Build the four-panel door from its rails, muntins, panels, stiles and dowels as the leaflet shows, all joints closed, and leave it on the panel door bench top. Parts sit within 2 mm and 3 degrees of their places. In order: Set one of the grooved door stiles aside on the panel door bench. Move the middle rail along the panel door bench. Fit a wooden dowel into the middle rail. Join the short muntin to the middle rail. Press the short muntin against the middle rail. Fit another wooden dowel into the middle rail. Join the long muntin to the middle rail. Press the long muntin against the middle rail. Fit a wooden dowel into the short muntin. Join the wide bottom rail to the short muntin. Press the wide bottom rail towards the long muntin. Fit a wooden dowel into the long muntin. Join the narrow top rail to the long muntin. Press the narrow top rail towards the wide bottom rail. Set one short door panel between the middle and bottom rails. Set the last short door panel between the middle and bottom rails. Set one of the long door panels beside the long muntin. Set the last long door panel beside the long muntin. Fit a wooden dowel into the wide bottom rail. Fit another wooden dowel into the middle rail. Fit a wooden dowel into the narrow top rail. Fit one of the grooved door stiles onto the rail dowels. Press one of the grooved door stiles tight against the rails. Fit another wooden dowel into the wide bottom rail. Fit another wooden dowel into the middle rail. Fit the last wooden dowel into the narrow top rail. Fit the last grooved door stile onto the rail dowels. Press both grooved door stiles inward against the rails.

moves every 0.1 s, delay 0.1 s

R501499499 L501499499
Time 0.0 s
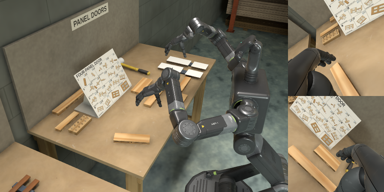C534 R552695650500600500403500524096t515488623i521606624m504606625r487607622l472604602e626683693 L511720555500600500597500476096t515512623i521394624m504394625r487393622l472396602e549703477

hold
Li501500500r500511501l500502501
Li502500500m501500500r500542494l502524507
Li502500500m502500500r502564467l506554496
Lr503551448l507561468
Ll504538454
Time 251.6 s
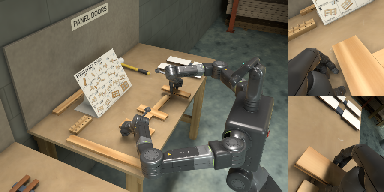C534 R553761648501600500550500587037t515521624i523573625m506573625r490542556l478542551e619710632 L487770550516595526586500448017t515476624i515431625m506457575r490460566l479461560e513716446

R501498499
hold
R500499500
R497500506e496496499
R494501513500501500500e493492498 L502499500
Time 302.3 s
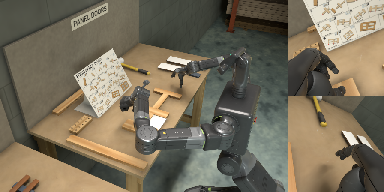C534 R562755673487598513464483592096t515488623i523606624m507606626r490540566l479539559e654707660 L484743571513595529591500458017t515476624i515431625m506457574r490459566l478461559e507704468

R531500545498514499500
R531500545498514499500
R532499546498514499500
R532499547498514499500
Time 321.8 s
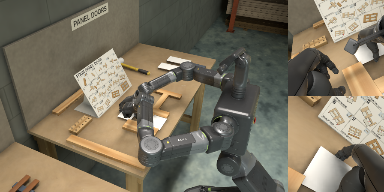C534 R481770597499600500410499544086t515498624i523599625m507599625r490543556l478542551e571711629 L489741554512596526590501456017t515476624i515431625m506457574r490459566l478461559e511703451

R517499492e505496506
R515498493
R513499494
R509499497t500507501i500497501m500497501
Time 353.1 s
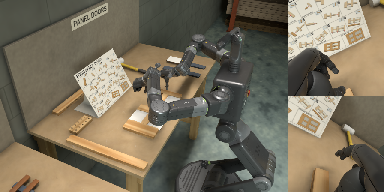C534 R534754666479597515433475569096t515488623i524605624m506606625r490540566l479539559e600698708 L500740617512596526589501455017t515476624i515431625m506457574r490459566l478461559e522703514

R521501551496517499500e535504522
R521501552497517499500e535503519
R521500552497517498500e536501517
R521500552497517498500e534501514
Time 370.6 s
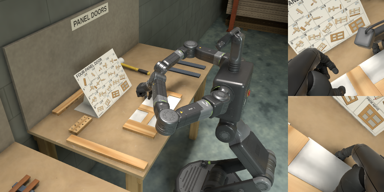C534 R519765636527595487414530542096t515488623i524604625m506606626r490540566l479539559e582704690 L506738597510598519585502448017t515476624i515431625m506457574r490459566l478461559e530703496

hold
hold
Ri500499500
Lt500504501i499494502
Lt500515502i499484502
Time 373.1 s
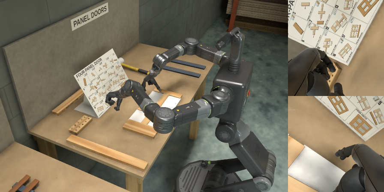C534 R517753637527595487414530541096t515488623i524606624m506606625r490540566l479539559e581698690 L455747577467592479568508427014t517473607i517432608m506457574r490459566l478461559e527705502

L451508483488507514500t501499501m500500501e495503511
L450508482487507514500t500501501i500500501r500500501e494503514
L450506482488507515500t501492497i501506497m500500498r500500498l500500499e493505516
L451508482488507514500t500499500i499500500m500499500r500501500l500500501
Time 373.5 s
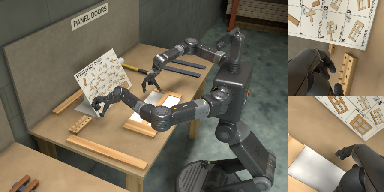C534 R517753637527595487414530541096t515488623i524606624m506606625r490540566l479539559e581698690 L433750568449579467560505420013t517474607i518435608m506457574r490460566l479461559e524706507

L453509483488506514500t500499500i500502500l500500501
L461513486490505512500i499497502r500500501l500500501
L471516490492505509500
L483517494496503506500
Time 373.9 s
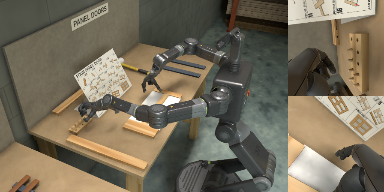C534 R517753637527595487414530541096t515488623i524606624m506606625r490540566l479539559e582698690 L414754561433563460553501415010t517471606i518436607m506456574r490460566l479461560e521710515

L493513498499501503500
L499508500
hold
hold
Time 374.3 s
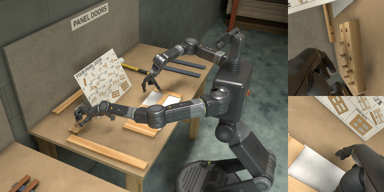C534 R517753637527595487414530541096t515488623i524606624m506606625r490540566l479539559e582698690 L408761559429558459550500414011t517471606i517435608m506456574r490460566l479461560e520714520

hold
L502498500
hold
L503497500
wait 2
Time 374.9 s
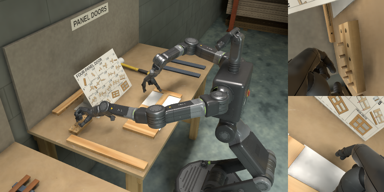C534 R517753637527595487414530541096t515488623i524606624m506606625r490540566l479539559e582698690 L408760559429558459550500414011t517471606i517435608m506456574r490460566l479461560e520714520

hold
L501501500
L502504501499501500500
L502507501
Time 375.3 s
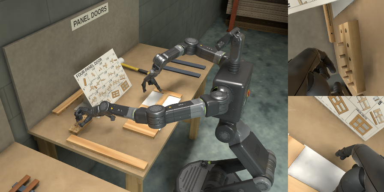C534 R517753637527595487414530541096t515488623i524606624m506606625r490540566l479539559e582698690 L408761559429558459550500413011t517471606i517435608m506456574r490460566l479461560e520714520

L502509501
L502510501
L502509501
L502507501
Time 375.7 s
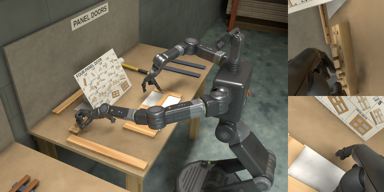C534 R517753637527595487414530541096t515488623i524606624m506606625r490540566l479539559e582698690 L409765559429557459550499413011t517471606i517435608m506456574r490460566l479461560e520716520

L502505500
hold
L502502500
hold
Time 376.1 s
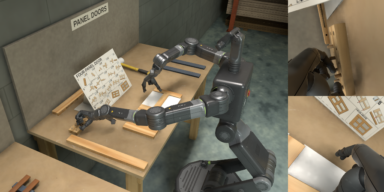C534 R517753637527595487414530541096t515488623i524606624m506606625r490540566l479539559e581698690 L409767559429557459550500413011t517471606i517435608m506456574r490460566l479461560e520717521

Lt500495500i500505500
R501499501
Li500505500
Li500505500
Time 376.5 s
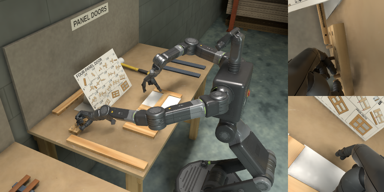C534 R517753637527595487414530541096t515488623i524606624m506606625r490540566l479539559e581698690 L409767559429558459550500413005t517467606i518439608m506456574r490460566l479461560e520717521

Lt500499500i501505500
Lt500498500i501505500
Lt500497500i501505499
Lt500497500i500501499
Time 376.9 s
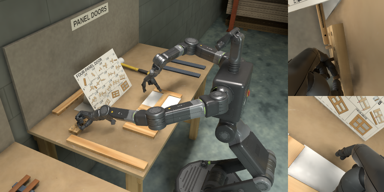C534 R517753637527595487414530541096t515488623i524606624m506606625r490540566l479539559e582698690 L409768559429557459550499413000t517465606i519444608m506456574r490460566l479461560e520717521

Lt500500499i500502498
Lt501498498i501504498m500500497r500500498l500499498
L502497500r500500497l501500497
L502494500t501497499m500500497l501500497
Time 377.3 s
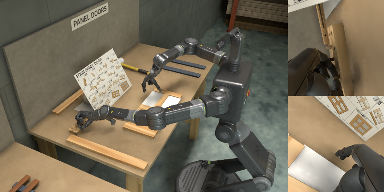C534 R517753637527595487414530541096t515488623i524606624m506606625r490540566l479539559e582698690 L409767559429557459550499413000t517465606i519445608m506456573r490460565l479461559e520717521

L502490500t500496499i500504499m500500497r500500497l501500497
L502486500m500500497r500500497
L502483500i500504498m500500497l500500498
L502479501m500500497r500500497l500500498
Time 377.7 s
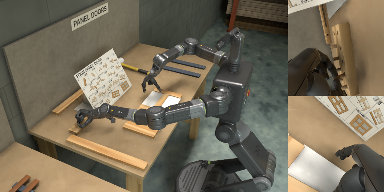C534 R517753637527595487414530541096t515488623i524606624m506606625r490540566l479539559e582698690 L409763559429557459550499413000t517465606i519446608m506456569r491460561l479461555e520715520

L502477501e499487499
L501479501t501496498m500500497r499499498l500499498e500487500
L501484501
L502492501
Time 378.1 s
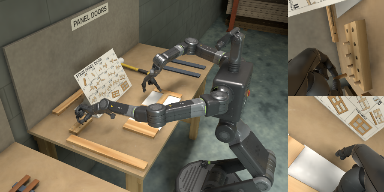C534 R517753637527595487414530541096t515488623i524606624m506606625r490540566l479539559e582698690 L409756559429557459550499413000t517464606i519446608m506456566r490460559l479460553e520711519

Lr500499499l500499499
hold
hold
L512498502
L524497504
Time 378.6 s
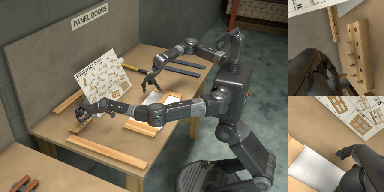C534 R517753637527595487414530541096t515488623i524606624m506606625r490540566l479539559e582698690 L409755559429557459550499413000t517464606i519446608m506456565r490459558l478459552e520710519

L538497505
L546496507
L551496508
L552496509500500500500
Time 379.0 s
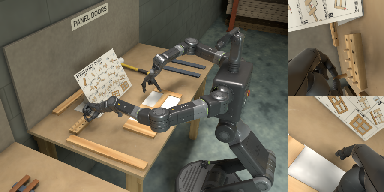C534 R517753637527595487414530541096t515488623i524606624m506606625r490540566l479539559e582698690 L422754561429557459549500413000t517464606i519446608m506456565r490459557l478459552e524711508

L553497509
L553497509e510498482
L552497508
L549497508
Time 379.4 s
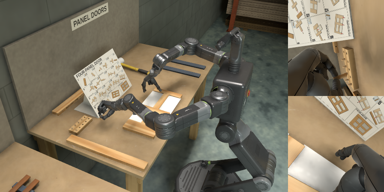C534 R517753637527595487414530541096t515488623i524606624m506606625r490540566l479539559e582698690 L443753565428557460549500413000t517464606i519446608m506456565r490459557l478459552e529711498

L542497507
L531498505
L518499503
hold
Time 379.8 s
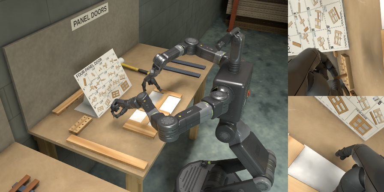C534 R517753637527595487414530541096t515488623i524606624m506606625r490540566l479539559e582698690 L459752568428557460549500413000t517464606i519446608m506456565r490459557l478459552e532711494

hold
hold
hold
hold
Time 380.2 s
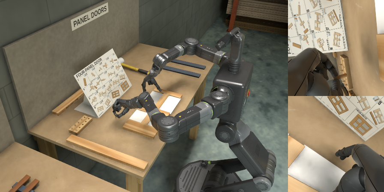C534 R517753637527595487414530541096t515488623i524606624m506606625r490540566l479539559e581698690 L461752568429557459550500413000t517464606i519446608m506456565r490459557l478459552e532711494

hold
L501499501
hold
L501499501
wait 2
B500500502
B501499507
B502499515
B503498523
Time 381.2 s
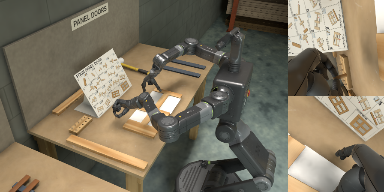C534 R517753636528595487414530541096t515488623i524606624m506606625r490540566l479539559e581698690 L461752567429557459550500413000t517464606i519446608m506456565r490459557l478459552e533711493

B504498532
B505497540
B506496547
B507495554
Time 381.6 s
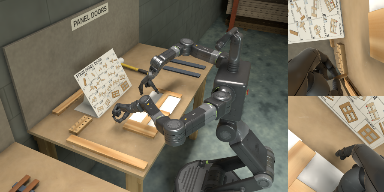C534 R512753628529595490411530533096t515488623i524606624m506606625r490540566l479539559e571698686 L462752554433557453557500418000t517464606i519446608m506456565r490459557l478459552e540711487

B508495561
B508495566
B509495571
B510495575
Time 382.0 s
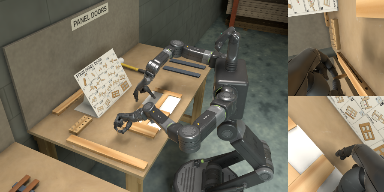C534 R505753611530595495406530518096t515488623i524606624m506606625r490540566l479539559e553698678 L468752530442557442570500429000t517464606i519446608m506456565r490459557l478459552e557711476

B510494581
B510494583
B511494585
B512494588
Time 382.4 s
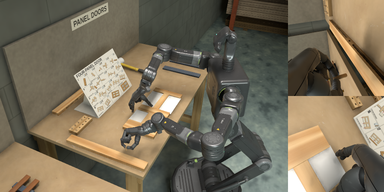C534 R500753582530595503405530493096t515488623i524606624m506606625r490540566l479539559e527698658 L486752495459557429586500449000t517464606i519446608m506456565r490459557l478459552e588711465

B511493587
B511493588
B511494586
B511494585
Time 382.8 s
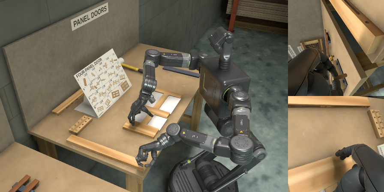C534 R503753555529595510410530470096t515488623i524606624m506606625r490540566l479539559e510698634 L510752466478557421596500472000t517464606i519446608m506456565r490459557l478459552e617711463

B510494582
B510494578
B510494575
B509494571
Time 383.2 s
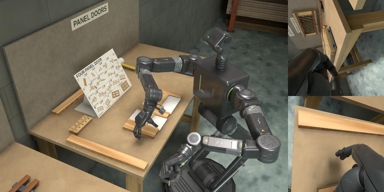C534 R510753533526595516418530452096t515488623i524606624m506606625r490540566l479539559e502698616 L536752448494557418600500493000t517464606i519446608m506456565r490459557l478459552e637711466

B508495566
B507496558
B507496551
B506497545
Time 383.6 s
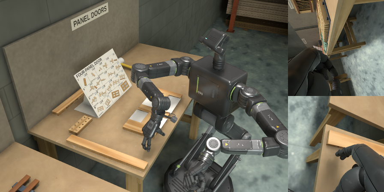C534 R520753515523595520429530437096t515488623i524606624m506606625r490540566l479539559e497698594 L562752436510557419599500512000t517464606i519446608m506456565r490459557l478459552e658711473

B505497538
B503498530
B502498521
B502499513
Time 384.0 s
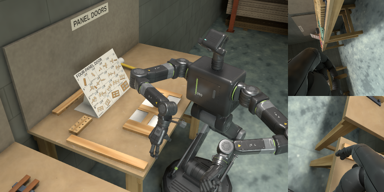C534 R528753504520595523436530429096t515488623i524606624m506606625r490540566l479539559e495698581 L578753431519557420597500523000t517464606i519446608m506456565r490459557l478459552e670711479

hold
hold
hold
hold
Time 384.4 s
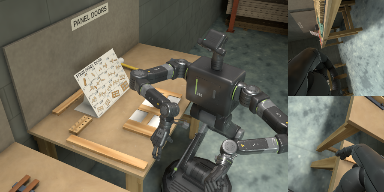C534 R530753503520595523438530428096t515488623i524606624m506606625r490540566l479539559e495698579 L581752430521557421597500525000t517464606i519446608m506456565r490459557l478459552e672711480

R499498503 L499498503
R495497509 L496499511503498502500
R491495518499499501500 L491500521506497505500
R485492528498498501500 L487500533510495508500
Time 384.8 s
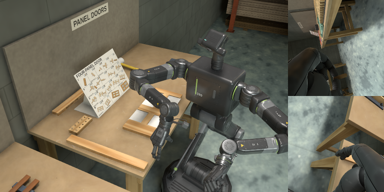C534 R529752504519595523438530428096t515488623i524606624m506606625r490540566l479539559e495698580 L581753432521559422597500526000t517464606i519446608m506456565r490459557l478459552e671711480

R481490534498497501500 L484500541512493510500t501497499r500499500
R479488539498497501500 L481500545514492511500t500498500i500503499m500500501r500499501l500500501
R478488540498497501500e481494543 L481501546515492511500m500500502r500500502l501501502e479503495
R478489539498497501500 L481500546515492511500t500498499e479501495
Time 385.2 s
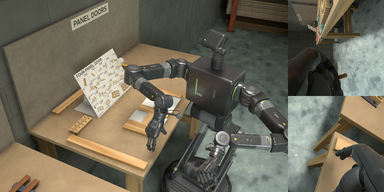C534 R521748518517596520440526424096t515488623i524606624m506606625r490540566l479539559e484696597 L573754449518575436593509537000t517465606i519446609m506456565r490458558l478459552e664713478

R480490537498497501500 L481498546514492511500i501503498m500500502
R484491531498497501500 L482498546514493511500
R488493523499498501500 L482499545515493511500
R494496513 L482499545515492511500
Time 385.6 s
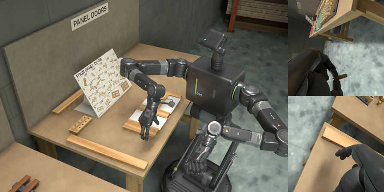C534 R513745530515597518443523421096t515488623i524606624m506606625r490540566l479539559e480696610 L566754466511587452587515547000t517465606i519446608m506456567r490459559l479460554e657714476

R498498505 L482499544514492511500e473506498
L482498545514492511500
L482498545514492512500
L482498545515493512500
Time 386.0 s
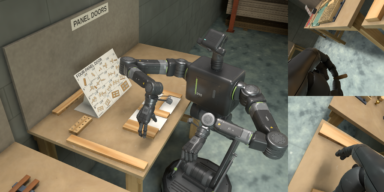C534 R511744533514597518443523421096t515488623i524606624m506606625r490540566l479539559e479696614 L557755485500596471578518560000t517465606i519446608m506456567r490459559l479460554e646717476

L480499545515493511500
L479499544515493511500e466514506
L478500543514492511500e466514507
L479501544514492512500
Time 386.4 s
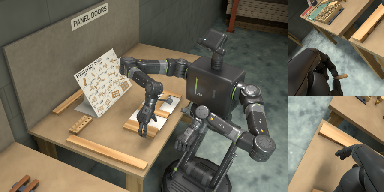C534 R511744533514597518443523421096t515488623i524606624m506606625r490540566l479539559e479696614 L548755504486599491568516571000t517465606i519446608m506456567r490459559l479460554e634723477

L479502546515492512500
L481506546515493511500
L483508546515493511500e470526519
L486512546514493512500e475528521
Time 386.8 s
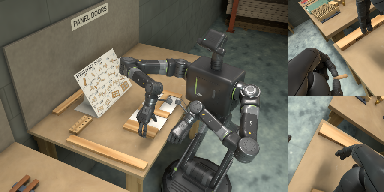C534 R511744534514597518443523421096t515488623i524606624m506606625r490540566l479539559e479696613 L538756525468594510556510582000t517465606i519446608m506456567r490459559l479460554e617735484

L488514546514492512500e478531524
L491518540512493510500e484531524
L494520533510495508500
L497524521506497505500
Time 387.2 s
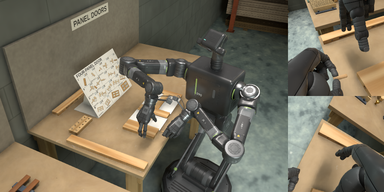C534 R511744534514597518443523421096t515488623i524606624m506606625r490540566l479539559e479696613 L532763542453585522547503588000t517465606i519446608m506456567r490459559l479460554e609747493

L498525511504498503500
L499522504
L500517501e505505501
L501509500e502500499
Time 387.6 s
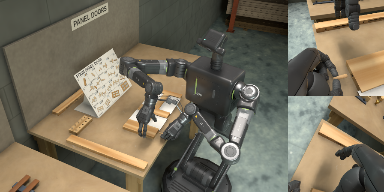C534 R511744534514597518443523421096t515488623i524606624m506606625r490540566l479539559e479696613 L530771547449582525544500590000t517465606i519446608m506456567r490459559l479460554e611753496

L501502500e501499499
hold
hold
hold
hold
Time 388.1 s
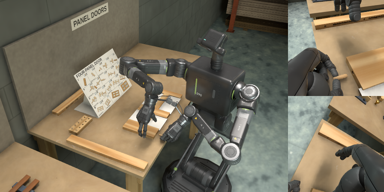C534 R511744534514597518443523421096t515488623i524606624m506606625r490540566l479539559e479696613 L530774547449582526544500590000t517465606i519446608m506456567r490459559l479460554e612753496

hold
R503499499 L502499499
hold
L502499499
hold
Lt502497499i500502499m500500501r500500501l500500501
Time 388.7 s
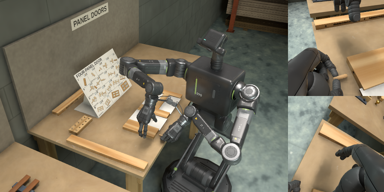C534 R511745533514597518443523421096t515488623i524606624m506606625r490540566l479539559e479696613 L530774547449582525544500590000t517465606i519446608m506456567r490459559l479460554e612753496

hold
hold
L499499501499500500500
L497499503
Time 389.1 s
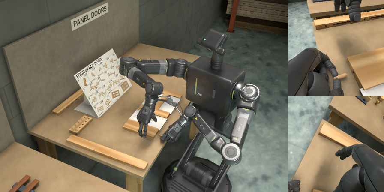C534 R511745533514597518443523421096t515488623i524606624m506606625r490540566l479539559e479696613 L530774547449582525544500590000t518465606i519446609m506456568r490459560l479460555e612753496

L495500504499499500500
L495500504
L496500503500499499500
L497499502500499499500
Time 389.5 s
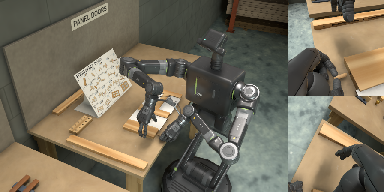C534 R511745533514597518443523421096t515488623i524606624m506606625r490540566l479539559e479696613 L528774548449583524544501590000t518465606i519446609m506456568r490459560l479460555e610753498

L498499502
L499499502
L499499501
L498499501
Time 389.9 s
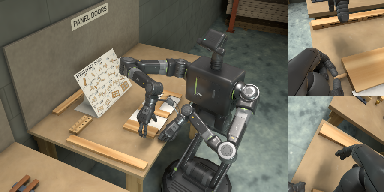C534 R511745533514597518443523421096t515488623i524606624m506606625r490540566l479539559e479696613 L527774548450583524543500590000t518465606i519446609m506456568r490459560l479460555e608753499

L498498502
L498499502
L500499501
hold
